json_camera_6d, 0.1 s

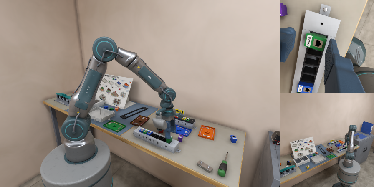R 158 241 875, 7 96 26, -60 25 -76, 53. Base. Camera 597, 0 -95 -32
{"arm": {"position": [0.158, 0.241, 0.875], "rotation": [0.797, 0.100, -0.596, -0.599, 0.252, -0.760], "gripper": 0.053}, "base": [0.000, 0.000, 0.000]}

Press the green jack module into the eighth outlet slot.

{"arm": {"position": [0.169, 0.240, 0.893], "rotation": [0.804, 0.182, -0.566, -0.594, 0.261, -0.761], "gripper": 0.053}, "base": [0.000, 0.000, 0.000]}
